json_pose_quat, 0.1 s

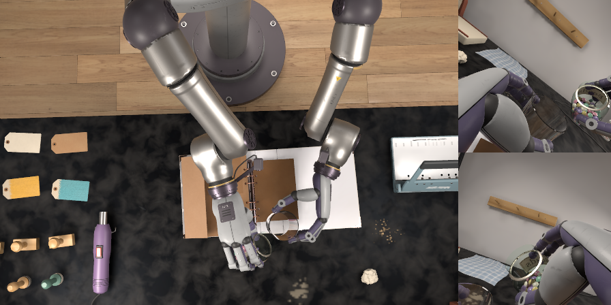R 798 -181 168, 71 18 -68, 71 -25 66, 57, tips 18 13 137, 26 86 138, 6 88 138, -15 86 134. L 768 -89 101, 18 -95 -26, -98 -19 0, 62, tips 17 -14 137, 26 -92 138, 6 -92 138, -15 -87 133. Camera 668 -194 1076, -11 3 -99, 30 95 -1
{"right": {"position": [0.798, -0.181, 0.168], "rotation": [0.172, 0.703, 0.590, 0.359], "gripper": 0.057, "thumb": [0.018, 0.013, 0.137], "index": [0.026, 0.086, 0.138], "middle": [0.006, 0.088, 0.138], "ring": [-0.015, 0.086, 0.134]}, "left": {"position": [0.768, -0.089, 0.101], "rotation": [0.386, 0.611, -0.506, 0.471], "gripper": 0.062, "thumb": [0.017, -0.014, 0.137], "index": [0.026, -0.092, 0.138], "middle": [0.006, -0.092, 0.138], "ring": [-0.015, -0.087, 0.133]}}

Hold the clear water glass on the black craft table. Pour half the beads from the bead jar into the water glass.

{"right": {"position": [0.793, -0.167, 0.170], "rotation": [0.235, 0.677, 0.614, 0.330], "gripper": 0.042, "thumb": [0.019, 0.041, 0.132], "index": [0.025, 0.072, 0.136], "middle": [0.005, 0.078, 0.136], "ring": [-0.015, 0.082, 0.133]}, "left": {"position": [0.768, -0.089, 0.102], "rotation": [0.387, 0.610, -0.506, 0.471], "gripper": 0.047, "thumb": [0.019, -0.038, 0.133], "index": [0.025, -0.078, 0.136], "middle": [0.005, -0.081, 0.136], "ring": [-0.015, -0.086, 0.133]}}
